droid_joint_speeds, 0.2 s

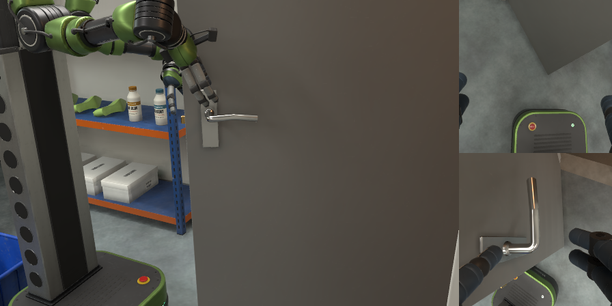R joints 7 27 75 64 -111 63, 639 -129 1100, 23 45 -86, 53 -80 -28, 65, tips 0 -42 146, 12 41 147, -12 41 147. L joints 56 -25 102 50 -109 24, 306 276 915, 52 -19 -83, -6 -98 19, 126, tips 0 75 145, 12 -74 147, -12 -74 147. Torso joints 816. Camera 1183 -1033 1342, -45 82 -35, 88 47 -3

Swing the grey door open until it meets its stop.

[-0.12, -0.15, 0.25, 0.02, 0.10, 0.18, 0.56, 0.000, 0.015, 0.000, 0.000, -0.015, 0.000, 0.000, -0.015, 0.000, -0.01, 0.00, 0.00, 0.00, 0.00, 0.00, 0.00, 0.000, 0.000, 0.000, 0.000, 0.000, 0.000, 0.000, 0.000, 0.000, 0.000]
